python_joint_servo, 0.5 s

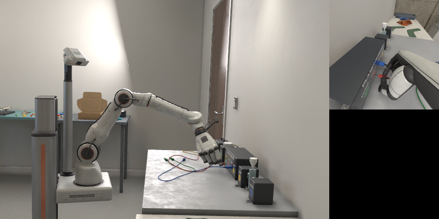R joints 10 26 85 -63 63 111, 745 -256 33, 49 -6 -87, -25 -96 -7, 0, tips 25 53 154, 26 79 157, 9 64 89, -14 61 79, -31 59 72. Torso joints 299. Base. Camera 13 -1872 507, 24 96 -11, 97 -24 3
arm.servo_j([0.181, 0.446, 1.492, -1.094, 1.104, 1.936])
arm.gripper.move(0.000)
arm.move_thumb(0.025, 0.053, 0.154)
arm.move_index(0.026, 0.079, 0.157)
arm.move_middle(0.009, 0.064, 0.089)
arm.move_ring(-0.014, 0.061, 0.079)
arm.move_little(-0.031, 0.059, 0.072)
torso.move(0.299)
base.move(0.000, 0.000, 0.000)

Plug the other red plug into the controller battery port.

arm.servo_j([0.181, 0.487, 1.432, -1.090, 1.115, 1.921])
arm.move_thumb(0.026, 0.058, 0.152)
arm.move_index(0.026, 0.075, 0.154)
arm.move_ring(-0.014, 0.062, 0.079)
